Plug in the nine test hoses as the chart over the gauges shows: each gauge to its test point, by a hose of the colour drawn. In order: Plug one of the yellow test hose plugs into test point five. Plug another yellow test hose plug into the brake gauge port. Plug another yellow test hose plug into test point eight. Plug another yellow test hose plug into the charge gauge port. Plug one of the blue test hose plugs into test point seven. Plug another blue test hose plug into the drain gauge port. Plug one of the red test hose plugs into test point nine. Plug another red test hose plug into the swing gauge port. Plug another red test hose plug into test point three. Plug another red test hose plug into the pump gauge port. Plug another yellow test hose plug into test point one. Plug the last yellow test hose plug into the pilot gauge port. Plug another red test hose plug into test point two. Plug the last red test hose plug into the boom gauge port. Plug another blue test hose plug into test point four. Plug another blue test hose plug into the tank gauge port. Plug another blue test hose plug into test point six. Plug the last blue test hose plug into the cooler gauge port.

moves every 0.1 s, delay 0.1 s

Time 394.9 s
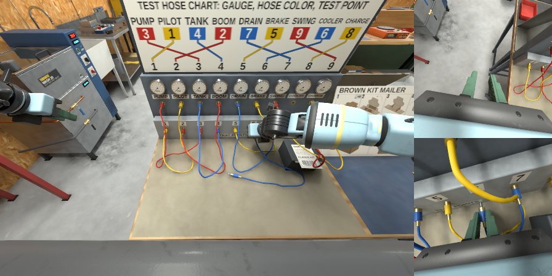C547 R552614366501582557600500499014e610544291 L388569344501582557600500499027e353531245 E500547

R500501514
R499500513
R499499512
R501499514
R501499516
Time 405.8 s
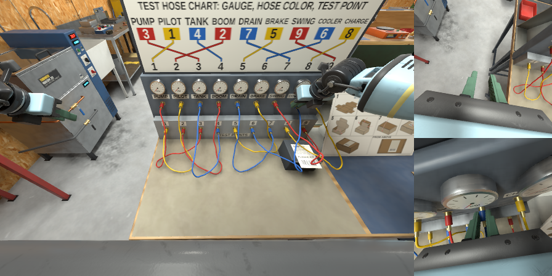C547 R592585382500583556600500500014e621531281 L388569345501582557600500499027e353531245 E500547

hold
hold
R500499507
R500500503
R500500502
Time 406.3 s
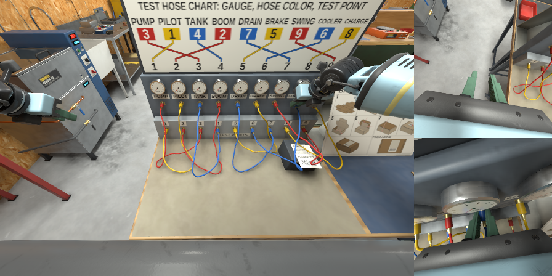C547 R592585383500583555600500500014e619531282 L388569344501582557600500499027e353531245 E500547

R500500501
R500500501501500500500
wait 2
R500500499
R500500498
R500500499
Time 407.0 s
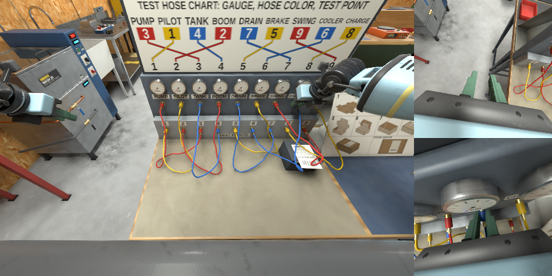C547 R592585382500582557600500500014e621531280 L388569344501582557600500499027e353531245 E500547

R500501500499500500513
hold
hold
hold
hold
hold
